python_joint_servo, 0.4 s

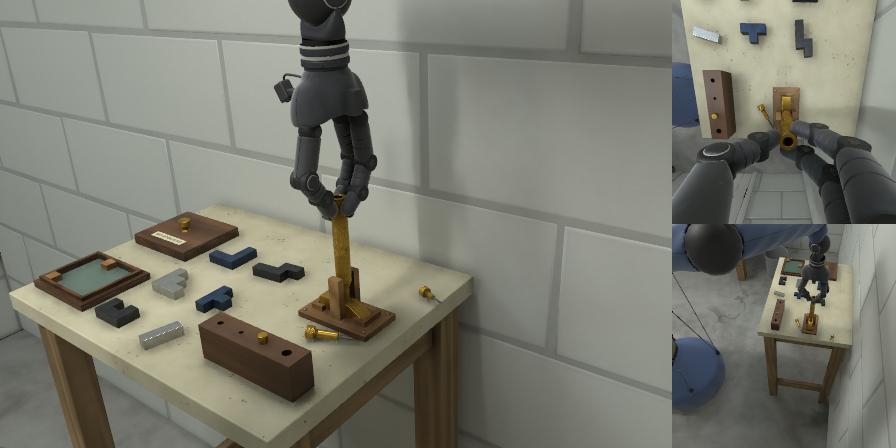R joints 106 19 -113 86 -74 16 165, 854 -53 184, 0 -1 -100, 99 -14 1, 5, tips 0 -15 175, 15 18 178, -15 5 177. Torso joints 680. Camera 188 -532 509, 74 54 -40, 56 -83 -7
arm.servo_j([1.857, 0.330, -1.965, 1.502, -1.294, 0.278, 2.874])
arm.gripper.move(0.005)
arm.move_thumb(0.000, -0.015, 0.175)
arm.move_index(0.015, 0.018, 0.178)
arm.move_middle(-0.015, 0.005, 0.177)
torso.move(0.680)

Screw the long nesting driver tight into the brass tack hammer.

arm.servo_j([1.850, 0.336, -1.953, 1.501, -1.296, 0.275, 2.919])
arm.gripper.move(0.000)
arm.move_thumb(0.000, -0.005, 0.171)
arm.move_index(0.015, 0.001, 0.171)
arm.move_middle(-0.015, 0.004, 0.176)
